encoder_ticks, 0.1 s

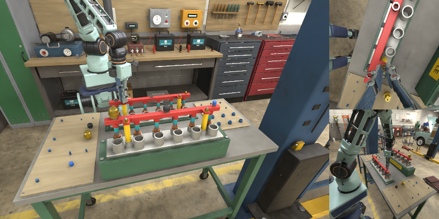R joints 43 26 55 120 -28 49 -82, 428 27 152, 0 0 -100, 93 37 0, 12. Torso joints 419. Base. Camera 1176 -174 567, -72 43 -54, 50 87 3
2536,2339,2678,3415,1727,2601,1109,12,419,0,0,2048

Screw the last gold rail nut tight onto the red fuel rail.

2516,2327,2654,3414,1747,2595,1194,7,420,0,0,2048
